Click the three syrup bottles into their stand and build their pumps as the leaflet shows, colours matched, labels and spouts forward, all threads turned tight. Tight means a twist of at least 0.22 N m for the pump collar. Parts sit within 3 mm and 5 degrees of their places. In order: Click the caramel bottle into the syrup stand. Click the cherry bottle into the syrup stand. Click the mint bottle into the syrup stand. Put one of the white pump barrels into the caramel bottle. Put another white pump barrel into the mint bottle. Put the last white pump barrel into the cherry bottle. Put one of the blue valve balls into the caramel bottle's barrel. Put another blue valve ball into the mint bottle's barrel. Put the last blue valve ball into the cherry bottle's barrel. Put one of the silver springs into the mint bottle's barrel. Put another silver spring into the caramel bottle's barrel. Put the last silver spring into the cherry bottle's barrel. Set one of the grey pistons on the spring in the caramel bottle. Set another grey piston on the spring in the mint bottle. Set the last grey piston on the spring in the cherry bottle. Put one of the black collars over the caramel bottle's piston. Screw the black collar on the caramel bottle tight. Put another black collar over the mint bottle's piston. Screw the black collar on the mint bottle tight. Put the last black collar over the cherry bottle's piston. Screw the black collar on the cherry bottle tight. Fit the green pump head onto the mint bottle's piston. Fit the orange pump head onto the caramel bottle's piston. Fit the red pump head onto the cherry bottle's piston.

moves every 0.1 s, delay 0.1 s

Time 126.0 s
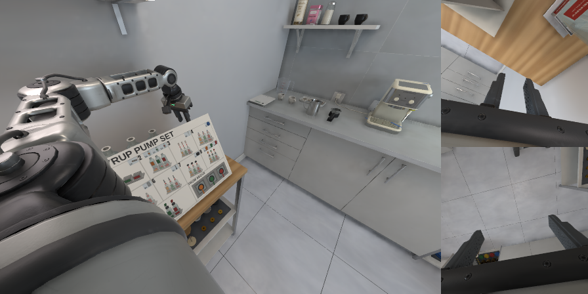C539 R608531240500600500428500570110e596485172 L458586402511596527407500537032e415532329 E544540

B436500499
B439500500
B444500500
B451500499
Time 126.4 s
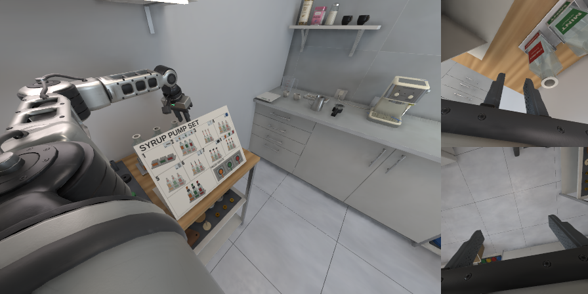C539 R608531240500600500428500570110e596485172 L458586402511596527407500537032e415532329 E544540

L501500501 B459500499
B467500500
B476500500
B486500500
